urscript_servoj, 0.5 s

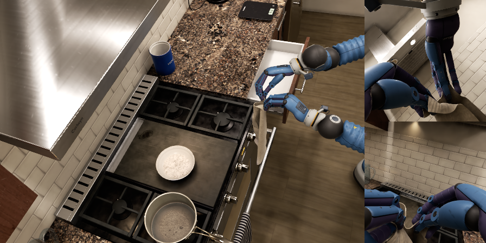R joints 71 20 -32 89 8 -90 73, 963 -196 1253, 58 21 -78, 67 -67 32, 0, tips 13 42 143, 23 48 142, 5 51 144, -11 42 138. L joints 91 21 -80 74 -14 2 96, 967 -153 1255, 55 -69 -48, -22 43 -87, 0, tips 10 -38 143, 17 -47 144, 4 -47 144, -11 -42 138. Torso joints 367. Camera 1418 565 2310, -9 -61 -79, -92 36 -17
servoj([1.2319, 0.3471, -0.5549, 1.5548, 0.1369, -1.5654, 1.2806]) # right
rq_move(255) # right
set_thumb([0.013, 0.042, 0.143]) # right
set_index([0.023, 0.048, 0.142]) # right
set_middle([0.005, 0.051, 0.144]) # right
set_ring([-0.011, 0.042, 0.138]) # right
servoj([1.5937, 0.3644, -1.4008, 1.2868, -0.2519, 0.0411, 1.6826]) # left
rq_move(255) # left
set_thumb([0.010, -0.038, 0.143]) # left
set_index([0.017, -0.047, 0.144]) # left
set_middle([0.004, -0.047, 0.144]) # left
set_ring([-0.011, -0.042, 0.138]) # left
set_torso([0.367])

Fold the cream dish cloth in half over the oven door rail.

servoj([1.2322, 0.3447, -0.5556, 1.5537, 0.1351, -1.5661, 1.2816]) # right
set_thumb([0.017, 0.066, 0.138]) # right
set_index([0.019, 0.033, 0.135]) # right
set_middle([0.005, 0.040, 0.138]) # right
set_ring([-0.011, 0.043, 0.138]) # right
servoj([1.5950, 0.3675, -1.4010, 1.2877, -0.2500, 0.0403, 1.6835]) # left
set_thumb([0.017, -0.066, 0.138]) # left
set_index([0.018, -0.028, 0.134]) # left
set_middle([0.005, -0.036, 0.138]) # left
set_ring([-0.011, -0.043, 0.138]) # left
